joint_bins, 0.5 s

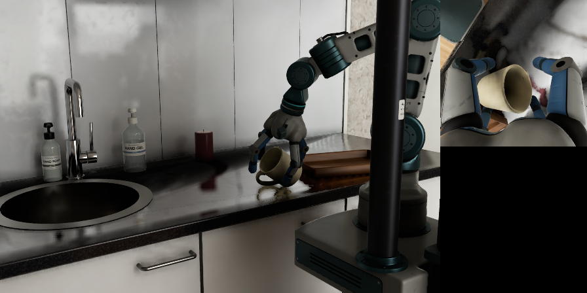R joints 51 -99 -17 139 13 40 39, 409 49 959, 33 10 -94, 95 -4 32, 105, tips 0 -61 158, 63 0 158, 0 62 158, -81 0 156. Torso joints 551. Camera -636 830 1286, 84 -50 -20, -51 -86 -2

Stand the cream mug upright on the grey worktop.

127 128 121 119 132 144 123 148 128 128 128 128 128 128 128 128 128 144 128 128 128
